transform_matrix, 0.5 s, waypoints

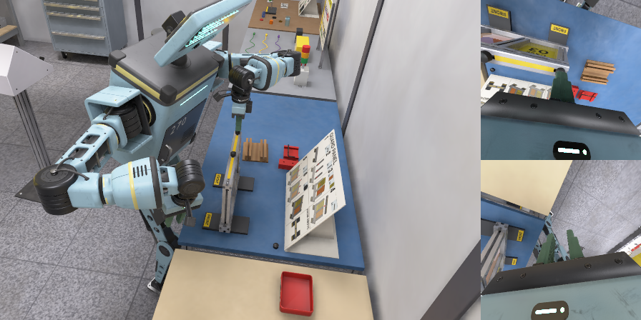R 318 -384 229, -30 0 -95, -47 -87 14, 24. L 275 98 268, 1 -1 -100, -37 93 -1, 0. Base. Camera 775 -950 1043, -33 71 -63, 88 46 6
right matrix: 0.831 -0.471 -0.297 0.318 -0.492 -0.871 0.003 -0.384 -0.260 0.144 -0.955 0.229; gripper: 0.024
left matrix: -0.930 -0.366 0.011 0.275 -0.366 0.930 -0.008 0.098 -0.008 -0.012 -1.000 0.268; gripper: 0.000
base: 0.000 0.000 0.000

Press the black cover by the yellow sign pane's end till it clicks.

right matrix: 0.831 -0.471 -0.297 0.319 -0.492 -0.870 0.004 -0.384 -0.261 0.143 -0.955 0.229
left matrix: -0.930 -0.366 0.007 0.275 -0.366 0.930 -0.005 0.098 -0.004 -0.007 -1.000 0.270
